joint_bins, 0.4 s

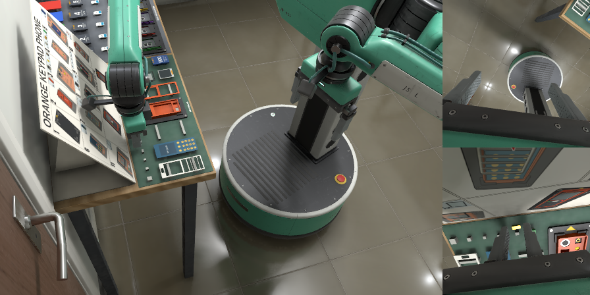R joints 85 18 -97 77 -93 81 -102, 659 -47 26, 0 0 -100, -31 -95 0, 24. L joints 106 65 -84 133 109 -100 70, 398 270 251, 0 0 -100, 0 -100 0, 110. Torso joints 579. Base. Camera 928 568 893, -40 -43 -81, -79 61 7

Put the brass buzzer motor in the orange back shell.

128 128 128 128 128 128 128 55 128 128 128 128 128 128 128 255 128 128 128 128
